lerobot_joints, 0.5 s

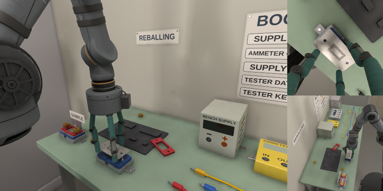R joints 33 -48 29 138 -3 15 101, 441 -19 59, 1 0 -100, 100 0 1, 74. Torso joints 810. Base. Camera 146 -393 384, 74 59 -31, 61 -79 -4
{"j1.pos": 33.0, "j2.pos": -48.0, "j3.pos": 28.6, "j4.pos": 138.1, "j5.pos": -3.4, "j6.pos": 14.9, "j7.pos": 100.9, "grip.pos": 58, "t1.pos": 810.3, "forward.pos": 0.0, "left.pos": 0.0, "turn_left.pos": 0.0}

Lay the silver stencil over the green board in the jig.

{"j1.pos": 32.7, "j2.pos": -47.6, "j3.pos": 29.5, "j4.pos": 137.7, "j5.pos": -4.7, "j6.pos": 14.6, "j7.pos": 102.2, "grip.pos": 55, "t1.pos": 810.3, "forward.pos": -0.1, "left.pos": 0.0, "turn_left.pos": 0.0}
